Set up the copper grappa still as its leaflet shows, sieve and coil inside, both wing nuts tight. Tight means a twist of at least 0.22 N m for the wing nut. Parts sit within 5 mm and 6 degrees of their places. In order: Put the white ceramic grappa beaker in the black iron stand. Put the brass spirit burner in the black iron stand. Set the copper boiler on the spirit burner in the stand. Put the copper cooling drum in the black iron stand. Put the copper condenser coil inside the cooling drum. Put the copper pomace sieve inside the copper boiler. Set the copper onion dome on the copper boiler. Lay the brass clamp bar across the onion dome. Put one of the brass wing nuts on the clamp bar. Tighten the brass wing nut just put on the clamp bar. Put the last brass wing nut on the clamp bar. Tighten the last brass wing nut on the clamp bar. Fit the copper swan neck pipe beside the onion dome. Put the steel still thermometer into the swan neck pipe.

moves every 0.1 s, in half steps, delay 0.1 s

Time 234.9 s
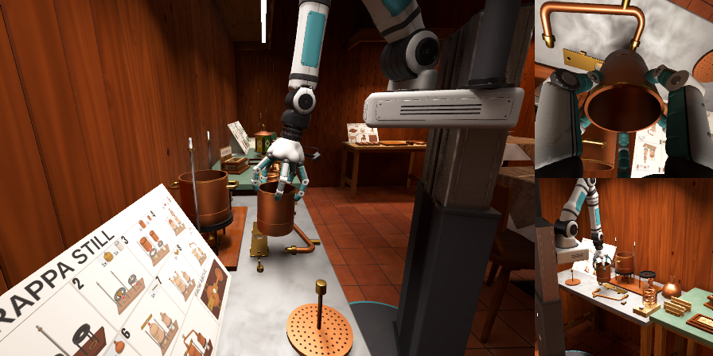C515 R503552420474596495442480421104t500440646i558481647m535548647r465549646l445481647e548393429

R452456591501524501500
R453456593501524501500
R452456594500524500500
R453456596499524501500
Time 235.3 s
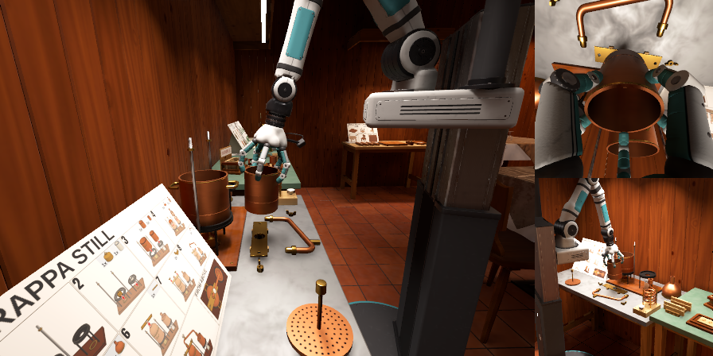C515 R492544439473596501428481433104t500440646i558481647m535548647r465549646l445481647e552390439

R453458593499524501500
R453460590501522501500
R449462589501522501500
R443466586499522501500
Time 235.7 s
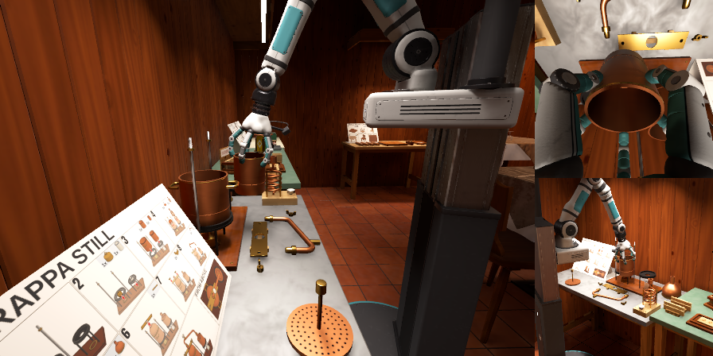C515 R481535459474596505418480447104t500440646i558481647m535548647r465549646l445481647e553390446

R436474582499520501500
R425492570499518501500
R418506555499516501500
R425516535499512501500
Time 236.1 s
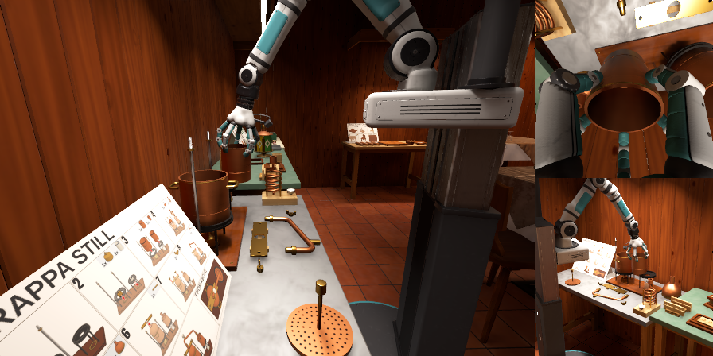C515 R466533476475596507411479460104t500440646i558481647m535548647r464549646l445481647e545397453

R441520517499508501500
R461518505500504503500
R476510500500502503500
R490504499
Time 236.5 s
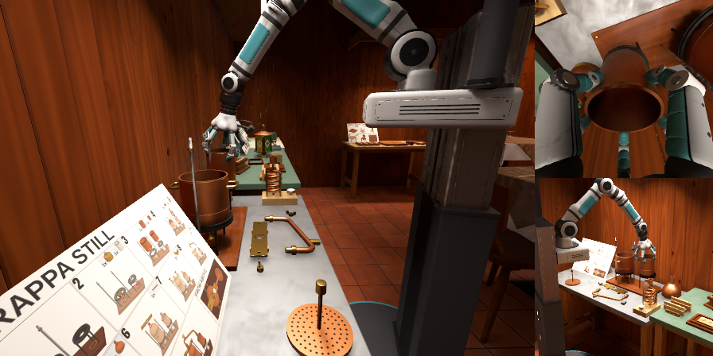C515 R453538479475596508409479465104t500440646i558481647m535548647r464549646l445481647e538405455

R497498500
hold
hold
hold
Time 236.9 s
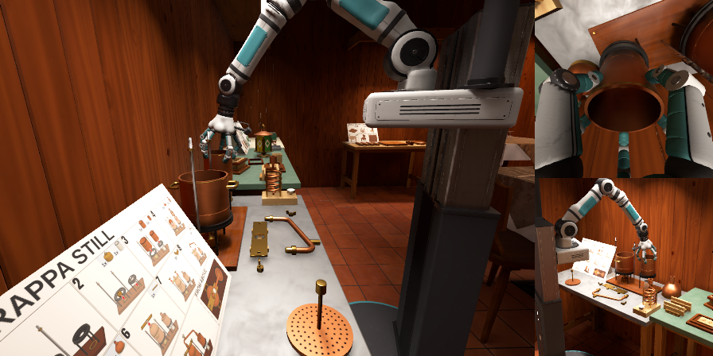C515 R452538479474596507409478465104t500440646i558481647m535548647r464549646l445481647e537405455

R501502501499500499500
R501508501498500496500i457514487m473464486r524465489
R501510501498500496500
R501510501
R504506501
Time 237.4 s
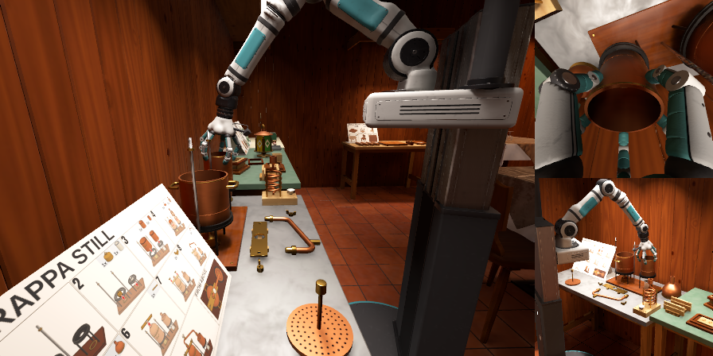C515 R451541479477597506408480465104t500440646i558482647m535548647r464548646l445481647e535408455

R504502501
hold
hold
hold
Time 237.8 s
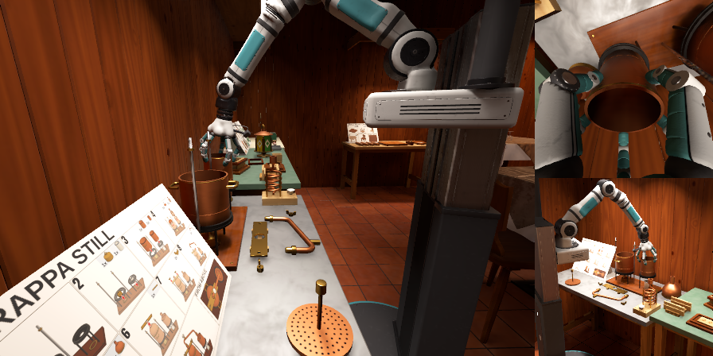C515 R451541479477597507408480465104t500440646i558482647m534549647r464549646l444481647e535408455

R503504503t500516498i477507496m486480496r514481497l522507496
Rt500499500i500500501m500500501r500500501l500500501
Ri501500500m500501500r500501500l499500500
hold
Rt500499500m500500499r500499500
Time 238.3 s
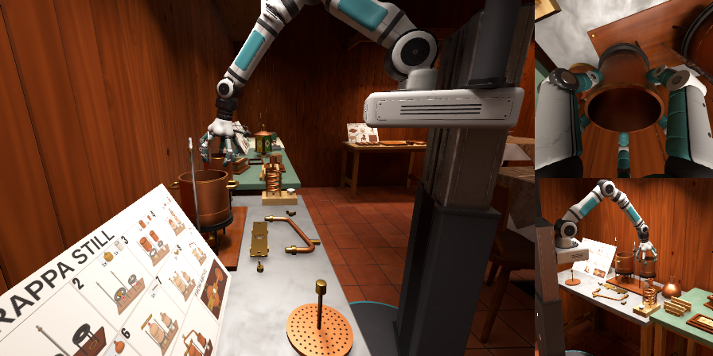C515 R452542479477597507408480465109t500438646i560481647m536551647r463551647l443481647e535408455

Ri500499500m500499500r499500500l499500500
Rt500495500i503498500m502503500r497503500l495498500
R503498500t500492500i507497500m505506500r495507500l490497500
Rt500490500i511496500m507509500r494509500l489497500
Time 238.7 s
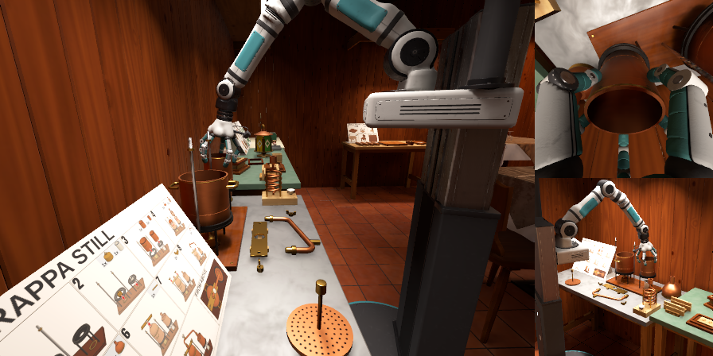C515 R452542479477597506408480465113t500435646i562480647m537552647r461552647l440480647e535408455

Ri507497500m505506500r496506500
Ri503499500r499503500
Rm501500500
hold
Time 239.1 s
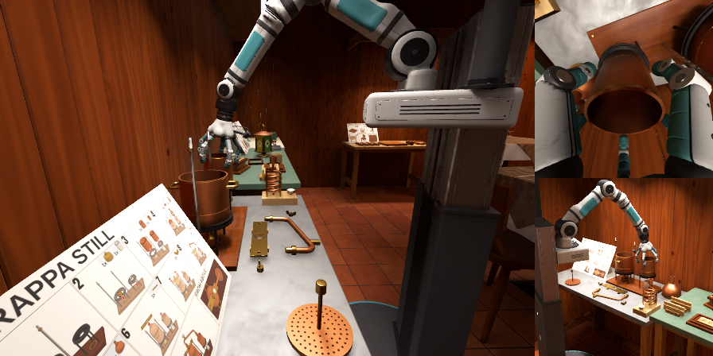C515 R451542479477597506408480465130t500427646i570477647m543559647r457559647l431478647e535408455

hold
R503480503
R503448503
R504436501
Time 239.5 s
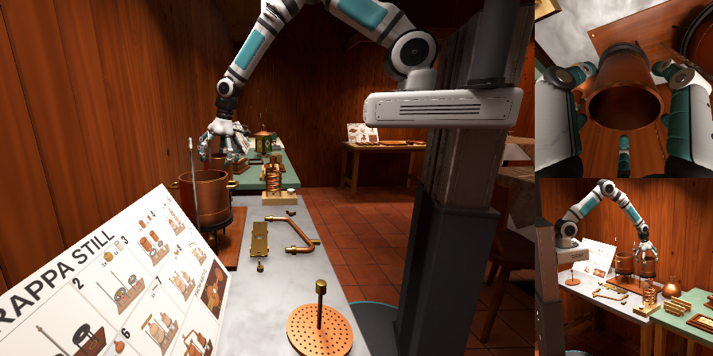C515 R451537479477597506408480465130t500427646i570477647m543559647r457559647l431478647e537405455

R503450500
R503470500
R501486501
hold
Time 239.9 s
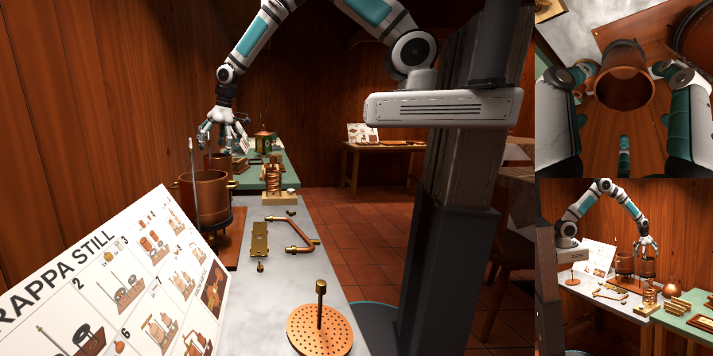C515 R452530479477597506408480465130t500427646i570477647m543559647r457559647l431478647e540402454

hold
hold
hold
R519476509502502504500t500504500i497501500m498497500r501498500l503501500
R538456521503504511500t500508500i494502500m496495500r503495500l506502500
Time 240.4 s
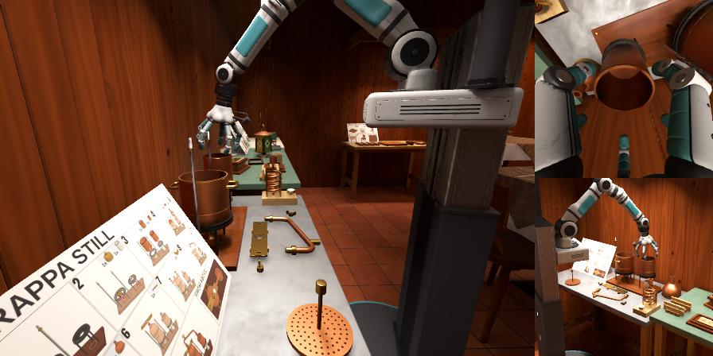C515 R453528480476597507408479466129t500428646i569478647m543559647r457559647l431478647e542400454

R564462545506508514500t500511500i491503500m494492500r505492500l509503500
R585480570508510512500t500509500i490503500m493491500r507491500l510503500
R590494582506510508500t500506500i489503500m493490500r507491500l511503500
R590502585503512500500t500504500i489503500m493490500r507491500l511503500
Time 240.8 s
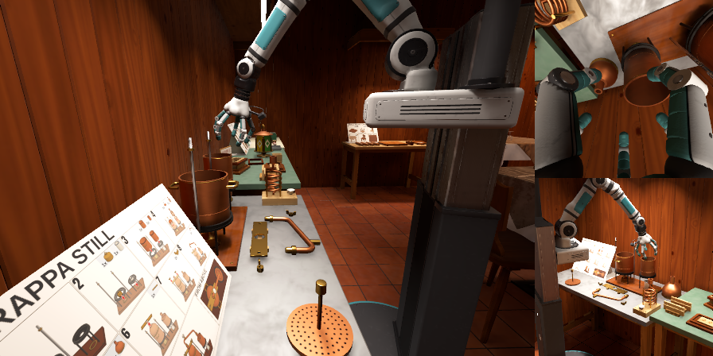C515 R469523494467594514409472471106t500439646i559481647m535549647r464550647l442481647e555391457

R590504585501514490500t500504500i489504500m493491500r507491500l511504500
R590504585496514483500t500506500i489504500m493491500r507490500l511504500
R587504585489514476500t500507500i489504500m494491500r507490500l511504500
R586508587486512471500t500509500i495501500m497496500r503496500l505502500
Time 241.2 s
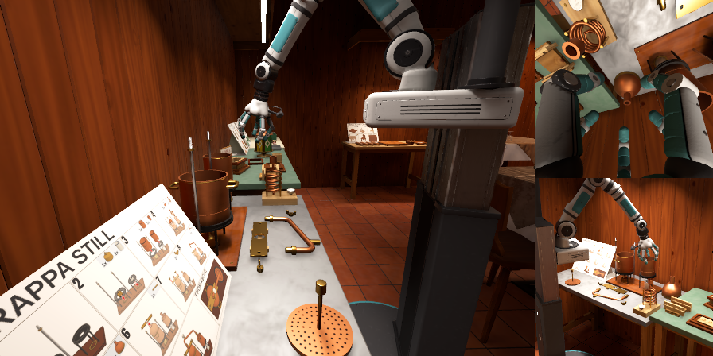C515 R489524512479597513403482481084t500445646i546485647m528538647r472539647l455485647e560390464

R585520585483512471500t500510500i495501500m497496500r503496500l505501500
R580530578482510473500t500501500
R553538551486506482500t500506499i486505497m492489497r508488497l514504497
R525542523492504490500t500501500i499501500m500499500r501499500l501500500
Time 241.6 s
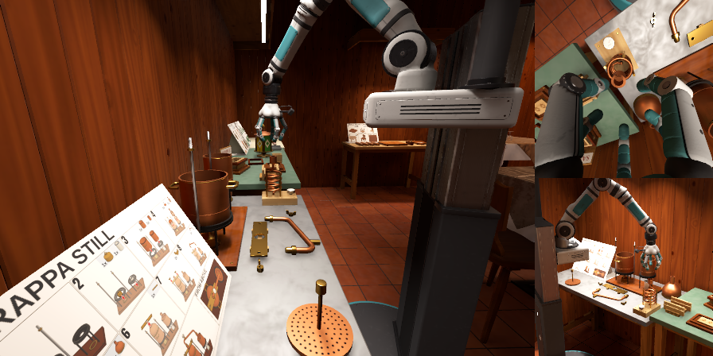C515 R505531528498600501401498489071t500452646i539487646m524533646r476534646l461487646e559397476

R509528505t500504500i501500500
R503510500i501500500m501501500r499501500l498500500
Rt500503500i502499500m502503500r498502500l497499500
Rm501502500r499501500
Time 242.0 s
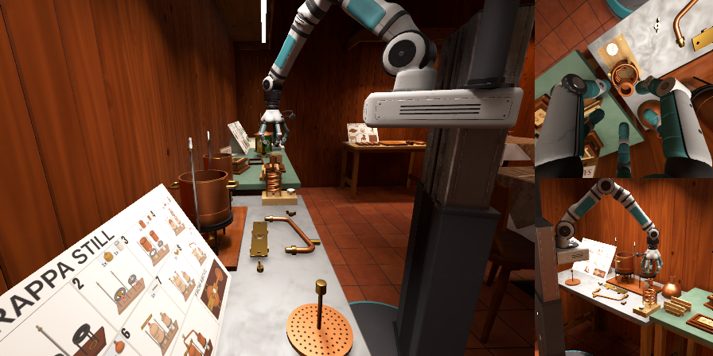C515 R506535529500600500401500490067t500456646i538488646m524532646r476533646l462487646e557400479

hold
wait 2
R501500499
R500500497
hold
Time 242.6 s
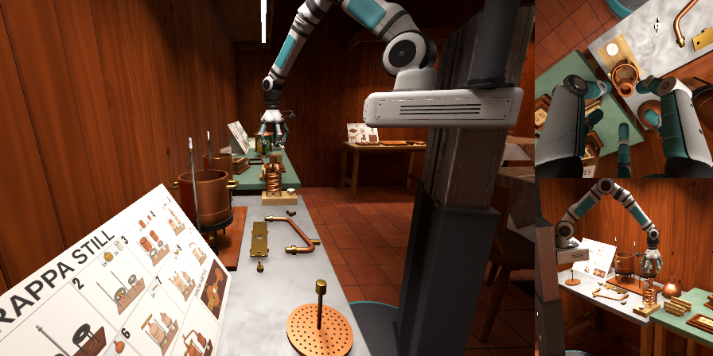C515 R506535529500600500401500490069t500457646i540487646m525534646r475534646l460487646e557400479

hold
hold
R503514497t500502500i498501500m498498500r502498500l502501500
R504532496t500504500i496501500m498497500r503496500l504502500
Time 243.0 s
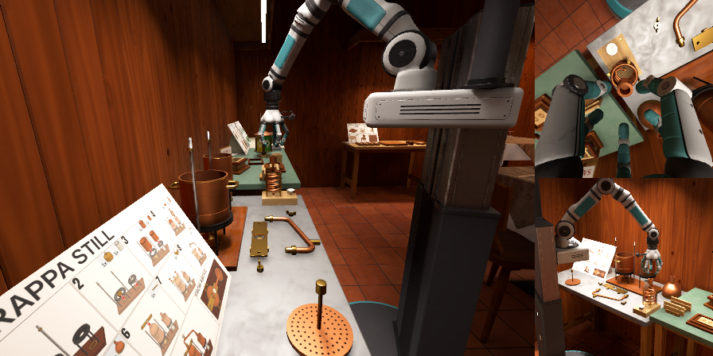C515 R506536528500600500401500490068t500458646i539487646m525534646r475534646l460487646e557400479

R504546496m498497500
R504552496t500504500i496501500m498497500r503496500l504501500
R503548497t500504500i496501500m498497500r503496500l504501500
R503540497i496501500m498497500r503496500l504501500
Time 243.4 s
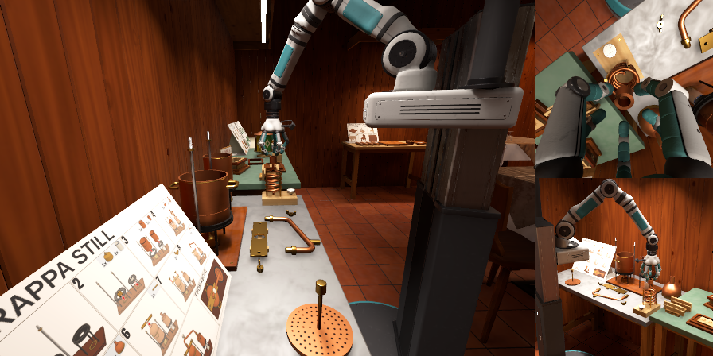C515 R506547528500600500401500490058t500463646i535488646m522530646r479529646l465488646e553406483

R503530497t500504500i496501500m498497500r503496500l504501500
R501518499t500504500i496502500m498497500r503496500l504501500
R501508499m498497500r503496500l504501500
Rt500504500i496502500m498497500r503496500l504501500
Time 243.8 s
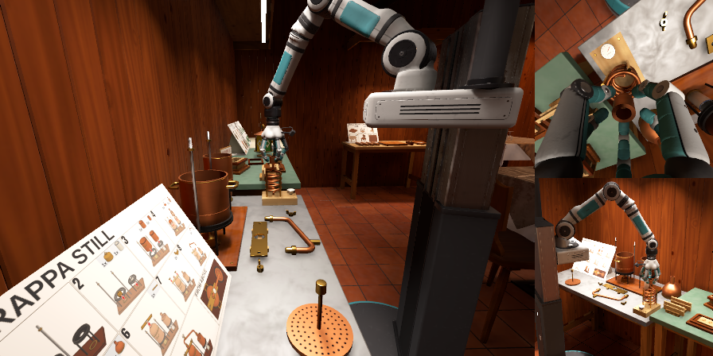C515 R506552527500600500401500490048t500467646i530490646m520527646r482524647l469490646e551409484

Rt500504500i496501500m498497500r503496500l504501500
R503498500m498497500r503496500l504501500
Rt500504500i496501500m498497500r503496500l504502500
Rt500504500i496501500m498497500r503496500l504502500
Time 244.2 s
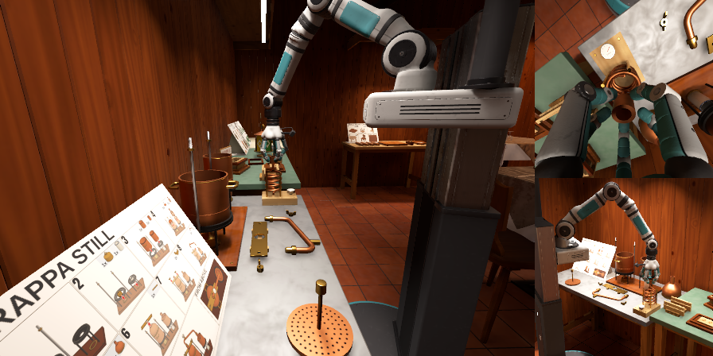C515 R506552527500600500401500490039t500472646i527491646m518524646r486520647l474491646e551409484

Rm498497500r503496500l504502500
Rt500504500i496501500m498497500r503496499l504501500
Rt500504500i496501500m497497500r500500499l504501500
Ri496502500m497497500l504501500
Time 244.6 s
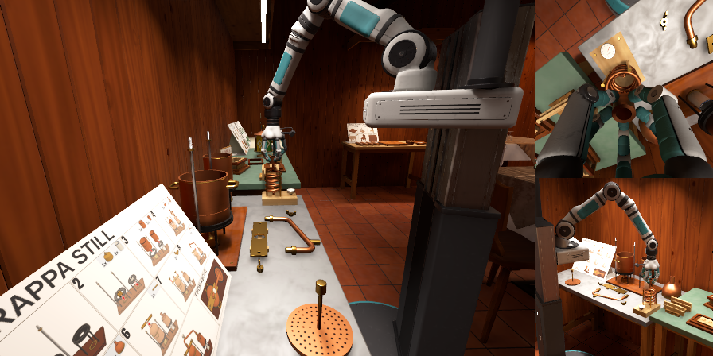C515 R506552527500600500401500490032t500476646i522492646m515521646r487518647l478493646e551409484

Rt500498500i496502500m497497500l505501500
Ri501500500m498496500l499500500
R501496499t500510495i487504493m492489493r509488493l514504492
R501488499t500521489i473508482m484478483r517477483l527509482
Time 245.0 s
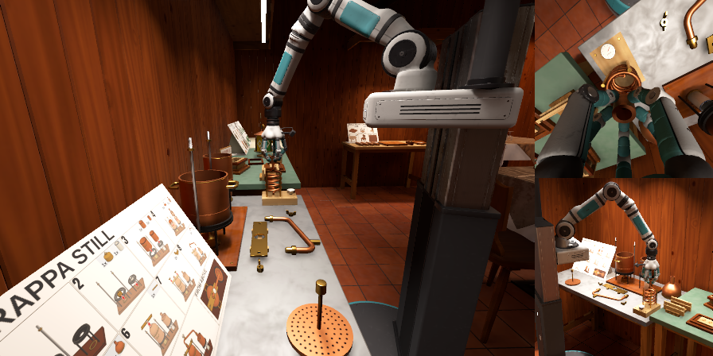C515 R506552527500600500401500490030t500476646i521493646m513518647r487518646l479493647e551409484

R501478499t500528483i464512472m479470472r522470473l537512471
R503466500t500526484m480471474l535512473
R501454499r520471474
R496434496
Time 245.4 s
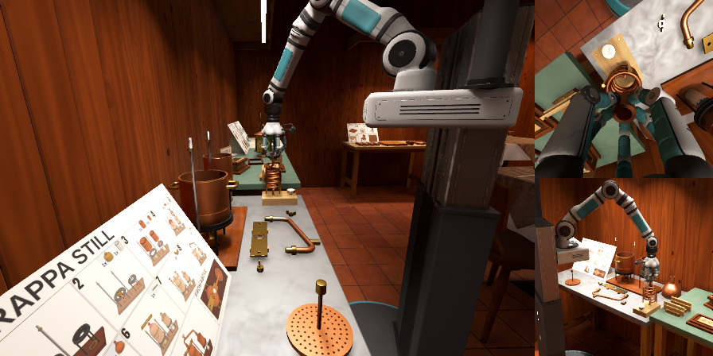C515 R506546527500600500401500490026t500479645i520494646m512518645r489517645l481493646e554405482

R490416488l533513473
R479404475
R470402465
R463404458
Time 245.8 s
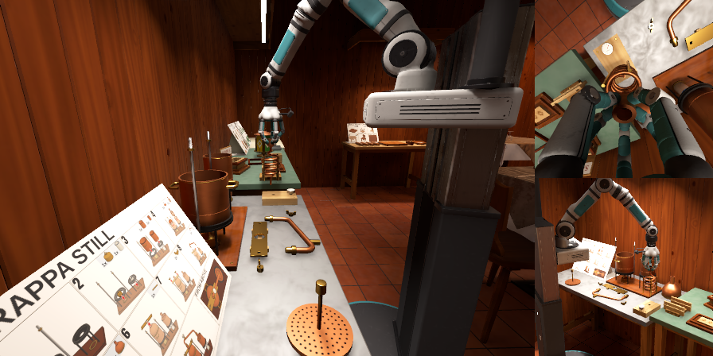C515 R501526522499600500401500490026t500479645i520494646m512518645r489517645l481493646e559395473

R458408454
R454410453
R452412451m482470475r519471475l533513474
R451414447
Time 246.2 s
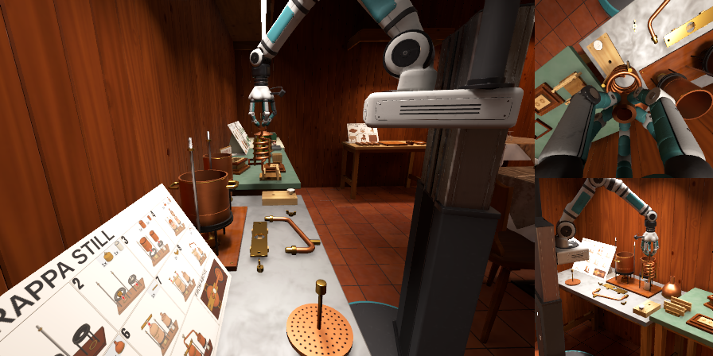C515 R491507512500600500401500490026t500479645i520494646m512518645r489517645l481493646e562389463

R449418446
R446422443
R442428439
R439438433
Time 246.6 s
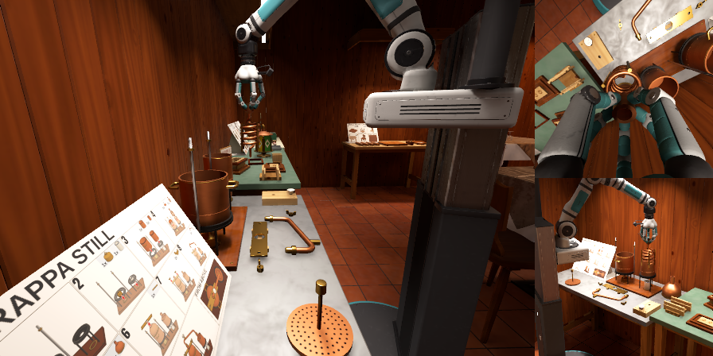C515 R478490499500600500401500490026t500479645i520494646m512518645r489517645l481493646e562387456

R436446431
R430456431
R426468435
R431488451
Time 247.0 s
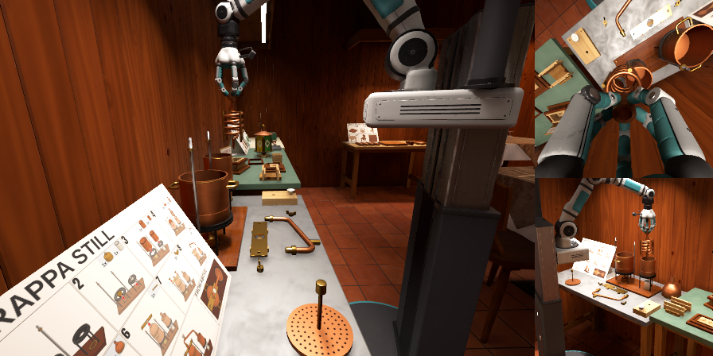C515 R462481484500600500401500490026t500479645i520494646m512518645r489517645l481493646e555389452

R442502469
R460508488m482470475r518470474l532514474
R477508498
R490504502
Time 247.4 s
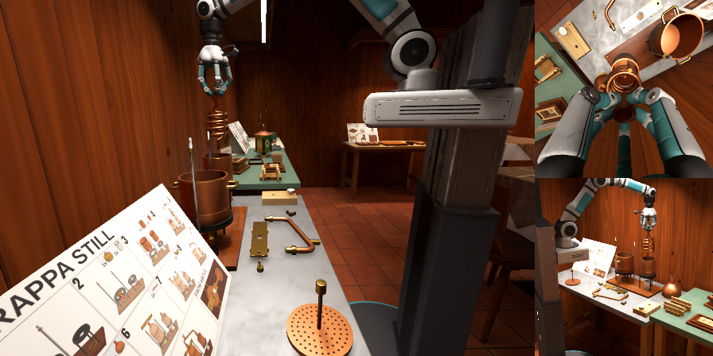C515 R452483479500600500401500490026t500479645i520494646m512518645r489517645l481494646e548395452

R497498500
R501496501
hold
hold
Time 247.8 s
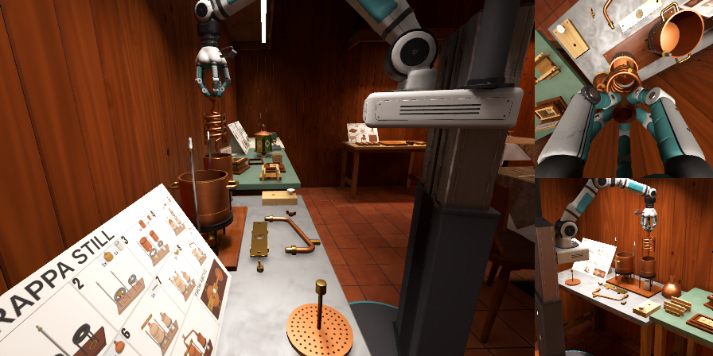C515 R451483479500600500401500490026t500479645i520494646m512518645r489517645l481494646e547395452

hold
hold
R506496503
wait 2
R503496503
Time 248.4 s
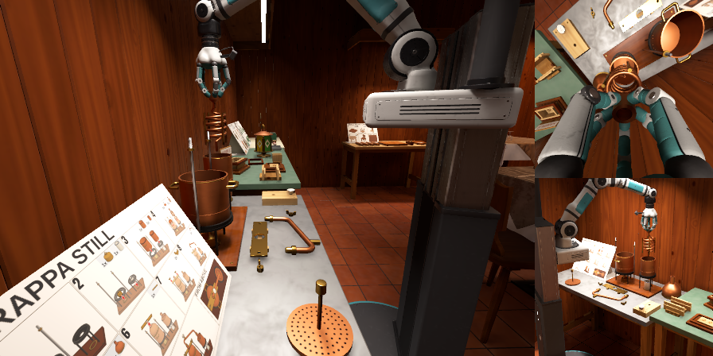C515 R452483479500600500401500490026t500479645i520494646m512518645r489517645l481494646e547395452

Rt501526483i465512472m483470475l532515474
R503498503
R501506501499500499500
R501518501500500497500
R501530501500500497500
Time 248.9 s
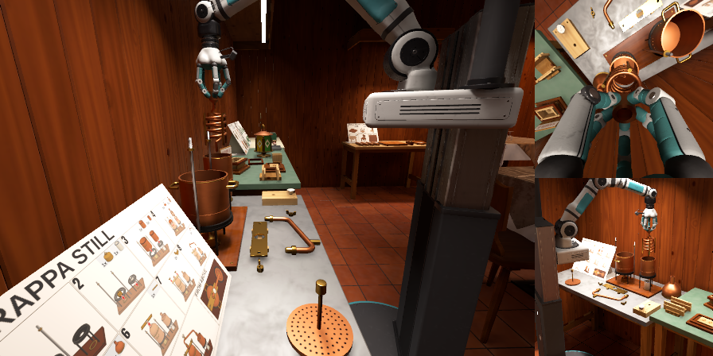C515 R451485480501600499401501490026t500479645i520494646m512518645r489517645l481494646e546397452

R503540500
R504552501
R504558501
R504562501
